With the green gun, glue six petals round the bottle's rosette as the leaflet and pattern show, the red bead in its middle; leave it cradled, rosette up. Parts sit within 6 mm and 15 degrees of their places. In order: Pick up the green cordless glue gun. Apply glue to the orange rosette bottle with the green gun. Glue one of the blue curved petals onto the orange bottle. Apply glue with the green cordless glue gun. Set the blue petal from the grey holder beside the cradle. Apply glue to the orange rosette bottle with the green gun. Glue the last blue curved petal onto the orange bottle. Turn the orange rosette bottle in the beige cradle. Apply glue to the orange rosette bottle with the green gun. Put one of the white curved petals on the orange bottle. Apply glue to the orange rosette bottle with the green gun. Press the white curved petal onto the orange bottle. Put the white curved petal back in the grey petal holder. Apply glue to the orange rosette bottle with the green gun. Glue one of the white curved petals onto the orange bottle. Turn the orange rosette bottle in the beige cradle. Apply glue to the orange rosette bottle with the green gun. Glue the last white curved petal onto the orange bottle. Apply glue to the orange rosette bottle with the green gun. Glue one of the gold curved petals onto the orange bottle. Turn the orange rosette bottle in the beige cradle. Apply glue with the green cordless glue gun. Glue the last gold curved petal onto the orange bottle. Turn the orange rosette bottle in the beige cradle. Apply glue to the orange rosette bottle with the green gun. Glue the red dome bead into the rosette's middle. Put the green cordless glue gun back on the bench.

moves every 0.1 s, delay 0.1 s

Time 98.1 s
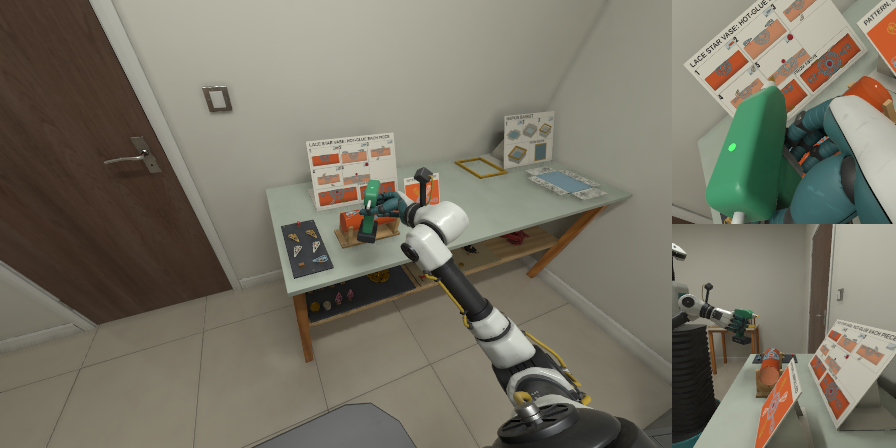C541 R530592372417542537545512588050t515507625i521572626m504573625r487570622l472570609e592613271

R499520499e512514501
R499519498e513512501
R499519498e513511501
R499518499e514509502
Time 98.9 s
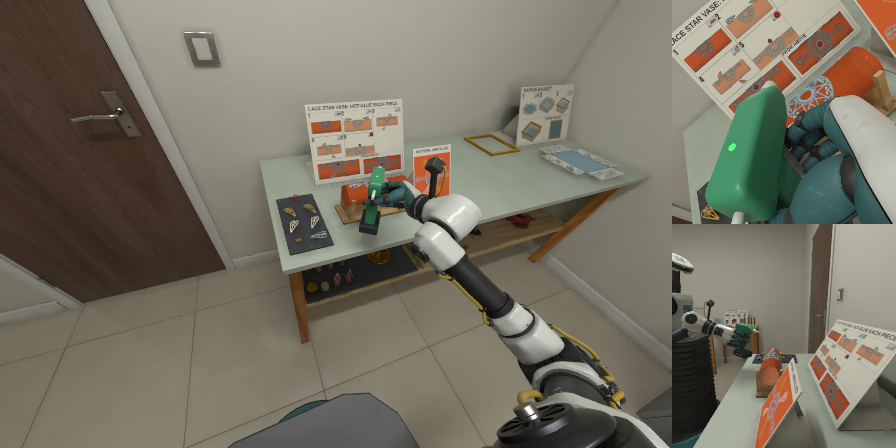C545 R533589364417541537546512588050t515507625i521572626m504573625r487570622l472570609e603603264

R499509498501500500500e525486505
R499503498e519486504
Re509491501
R499497498
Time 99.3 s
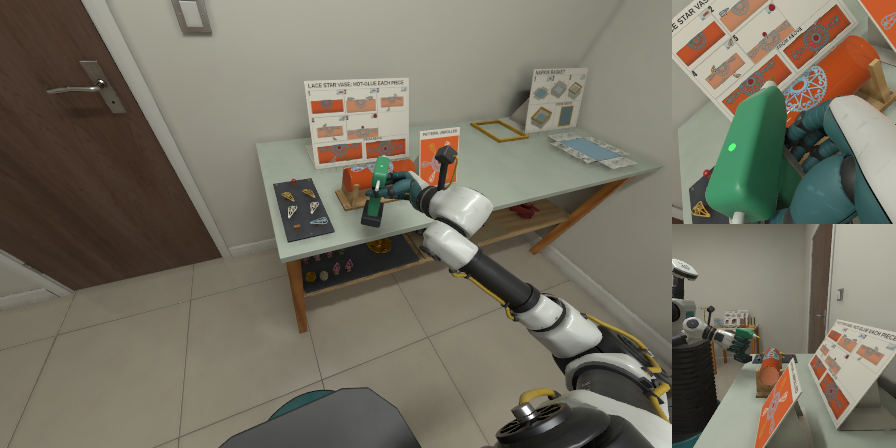C547 R535584359417541538546512588050t515507625i521572626m504573625r487570622l472570609e612591260

hold
hold
hold
R502499506498501501500
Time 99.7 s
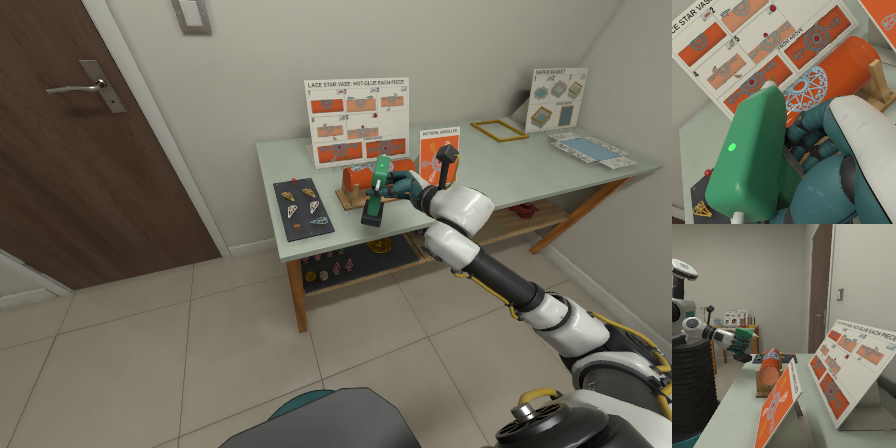C547 R535584359417541538546512588050t515507625i521572626m504573625r487570622l472570609e613590261

R507499513496504503500
R516498524492507506500
R524498533489509507500
R531497539486509508500
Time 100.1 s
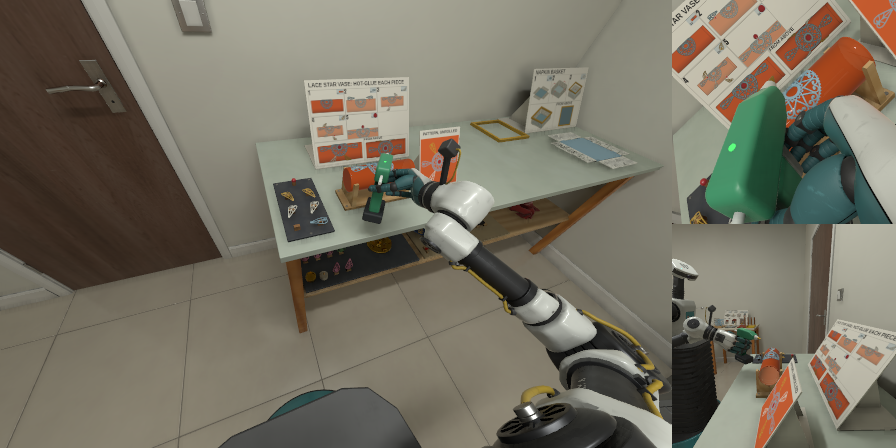C547 R538584364417540539549518585050t515507625i521572626m504573625r487570622l472570609e610592263

R532499537486508508500
R527502528488507507500
R519507518492505505500
R509508507496502502500
